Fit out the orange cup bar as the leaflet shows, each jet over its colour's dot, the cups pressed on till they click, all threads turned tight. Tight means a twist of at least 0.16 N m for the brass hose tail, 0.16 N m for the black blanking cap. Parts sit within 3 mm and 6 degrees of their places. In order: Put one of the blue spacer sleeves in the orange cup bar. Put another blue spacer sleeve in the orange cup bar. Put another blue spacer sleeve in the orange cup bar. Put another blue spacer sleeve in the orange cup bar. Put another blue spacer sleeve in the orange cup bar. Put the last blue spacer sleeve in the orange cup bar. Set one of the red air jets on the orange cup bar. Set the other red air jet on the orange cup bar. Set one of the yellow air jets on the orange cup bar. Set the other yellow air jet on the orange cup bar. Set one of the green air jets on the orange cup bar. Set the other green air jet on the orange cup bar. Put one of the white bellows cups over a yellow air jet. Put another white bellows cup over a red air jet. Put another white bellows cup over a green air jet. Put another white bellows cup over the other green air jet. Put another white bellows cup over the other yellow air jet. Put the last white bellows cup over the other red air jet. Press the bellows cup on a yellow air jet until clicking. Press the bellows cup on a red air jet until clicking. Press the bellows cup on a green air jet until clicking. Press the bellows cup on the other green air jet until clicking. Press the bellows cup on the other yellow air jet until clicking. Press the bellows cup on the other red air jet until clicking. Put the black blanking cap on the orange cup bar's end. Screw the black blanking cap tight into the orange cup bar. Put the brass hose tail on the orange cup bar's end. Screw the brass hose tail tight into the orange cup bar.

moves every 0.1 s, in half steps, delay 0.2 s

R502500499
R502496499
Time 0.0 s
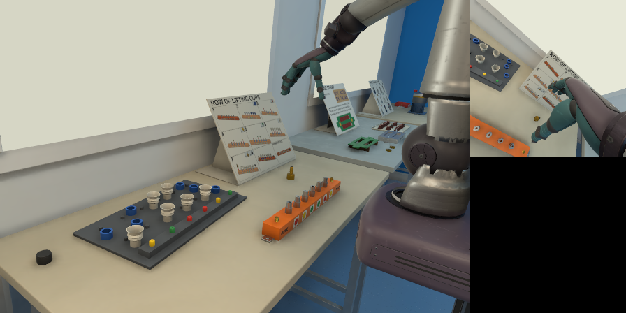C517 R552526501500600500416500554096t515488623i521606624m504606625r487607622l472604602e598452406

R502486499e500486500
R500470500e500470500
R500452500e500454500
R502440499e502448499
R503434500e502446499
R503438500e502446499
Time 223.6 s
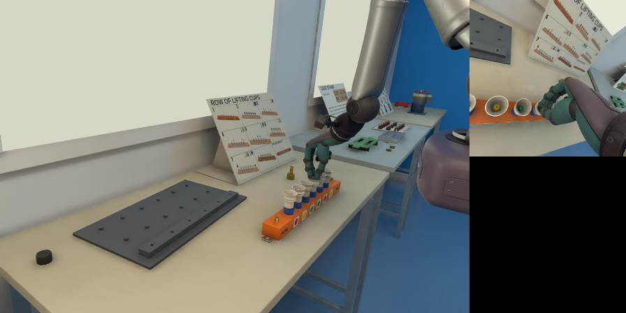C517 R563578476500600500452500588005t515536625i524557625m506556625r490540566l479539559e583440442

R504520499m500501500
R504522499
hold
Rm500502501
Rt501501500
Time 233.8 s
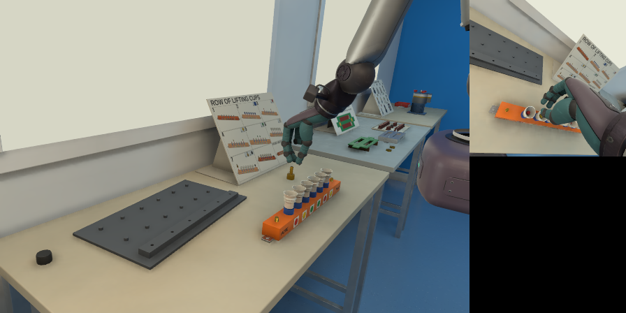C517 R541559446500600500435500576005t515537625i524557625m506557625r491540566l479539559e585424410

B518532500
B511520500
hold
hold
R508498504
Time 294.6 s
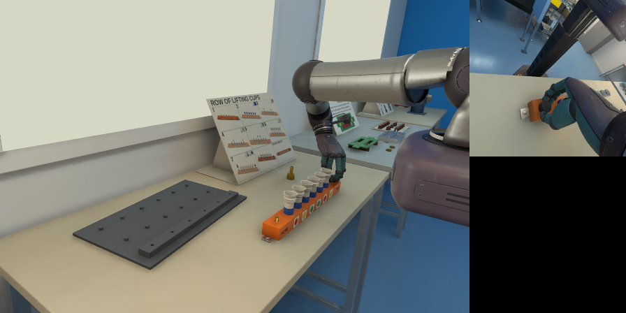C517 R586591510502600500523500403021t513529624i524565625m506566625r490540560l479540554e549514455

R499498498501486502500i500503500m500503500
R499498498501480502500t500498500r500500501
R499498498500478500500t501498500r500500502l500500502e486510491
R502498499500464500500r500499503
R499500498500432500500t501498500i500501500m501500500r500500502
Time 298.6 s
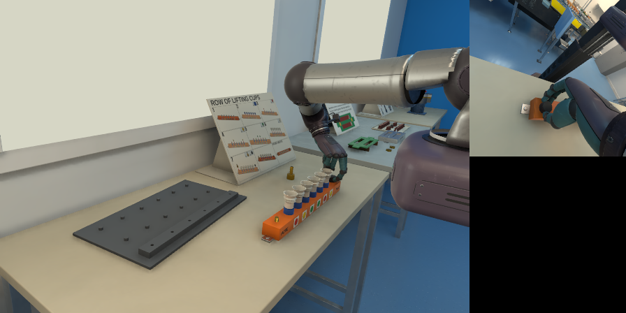C517 R586591511502600500553499415017t508532623i525561624m507567625r490542556l478542551e544515451

hold
hold
R502498496500512503500
R502498493501524504500
R502498493501534504500t513527490i497489496
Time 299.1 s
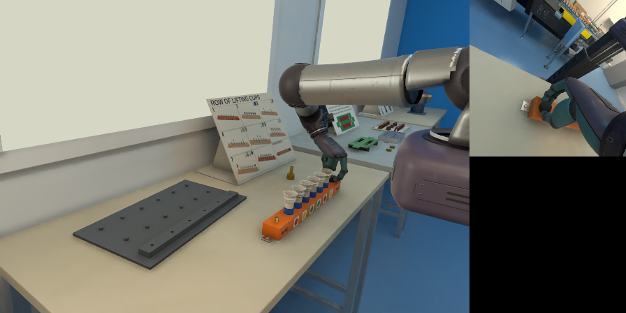C517 R586591510502600500567499426018t512532624i524563625m507567625r490543556l478542550e540516447

R502498493502536503500
R501498492501534502500
R501498494501528502500t514528489m498485494
R501498494498520501500
Rt515529488m499486494
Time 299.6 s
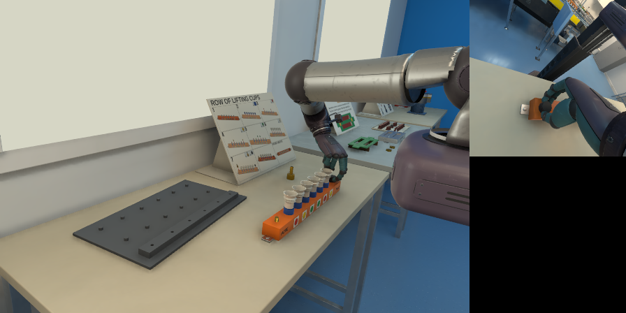C517 R586591510500600501550500413018t511531624i524562624m507566625r490543556l478542551e544514451

hold
hold
R500498497500500500500t516528488
hold
hold
hold
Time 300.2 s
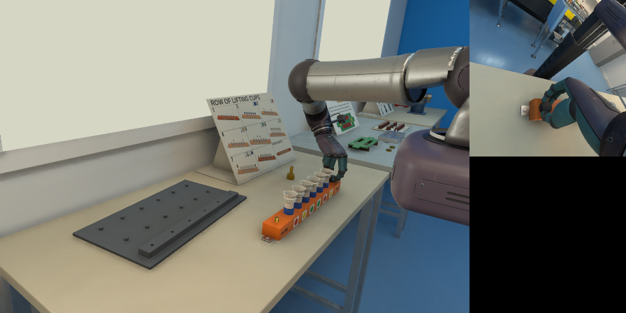C517 R586591510500600500545500411017t512531624i524562624m506565625r490543556l478542551e546514453

R500498497500500500500
hold
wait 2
Rt515527489m500487494
R501498494501494502500t508513496i498495498m500493497
R500496493501482502500t499500500i500501500m500500501
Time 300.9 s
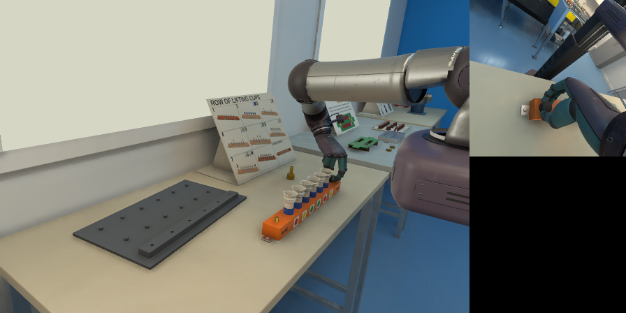C517 R586591510500600500547500412017t514531624i524562624m506565625r490543556l478542551e546514453

R500496493501480502500t500498500i500502500m500502500
R500492493t500497500i500504500m500504500
R499480496500494500500t500497499i500504500m500505499
R500460497m500501500
R502432499500502500500i500501500
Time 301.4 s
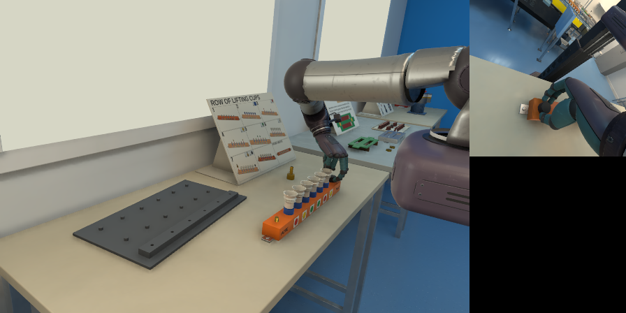C517 R586591510499600500555500416026t514526625i524565625m506568625r490543556l478542551e543514451

R502406499500506500500t500498500r500499502l500499502e491456494
R500386497500510500500i500501500r500499503l500499503
R499376498500512500500t501499501i499501501r500498507l501498506e502412499
R499370498500512500500i499502501m501501501l500499504e511388502
R502368499500512500500m501501500r500499503l500500503e521378502
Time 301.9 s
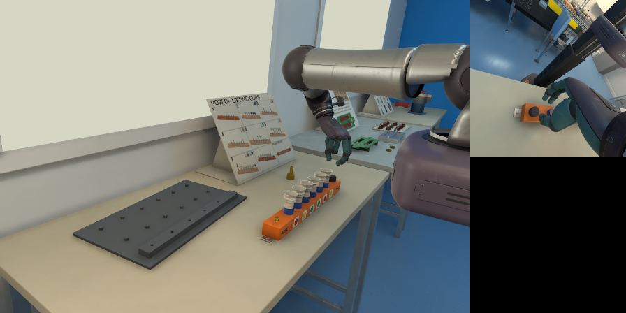C517 R586574510500600500552500415029t514524624i524568625m506569625r490542558l478541553e542506450

R503374498500510500500r500500502l500500502e524392500
R503386498500510500500r500500502e523414498
R502410499500508500500r500500502e520436497
R500436497r500500502l501500501e519448499
R500464497e514466499
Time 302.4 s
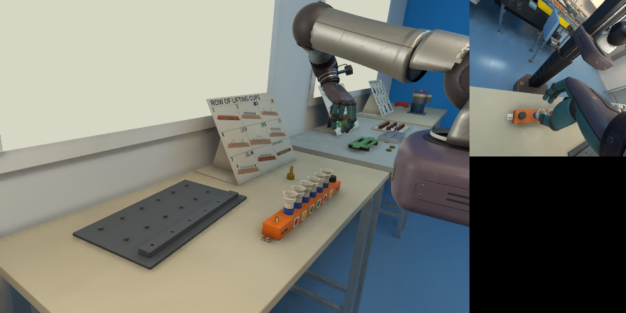C517 R586548510499600500545501411030t515524625i523569626m507569625r490540564l478540558e545484450

hold
Rl500499501
hold
hold
hold
R500502500502500503500
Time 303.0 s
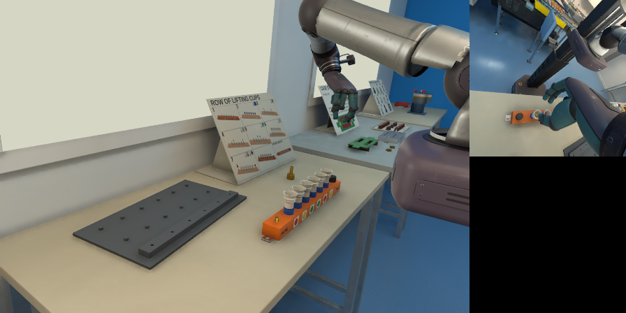C517 R586542510500600500544500410030t515524625i523569626m507569625r490540566l478539559e548477450

R498508504504498509500
R494518509509494519500
R489526515510492527500
R484532522516488535500
R478536531521486542500
R471538538527486547500
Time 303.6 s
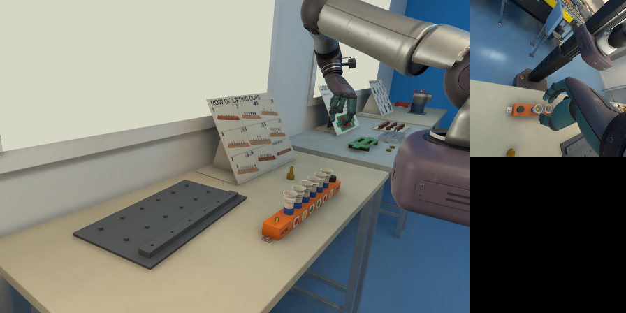C517 R584546512489599504546509412030t515524625i523569626m507569625r490540566l478539559e549475450

R464534546533486552500
R456530555541486557500
R452520563548486559500
R450510571557490558500e545454504
R453494579563496556500e548450502
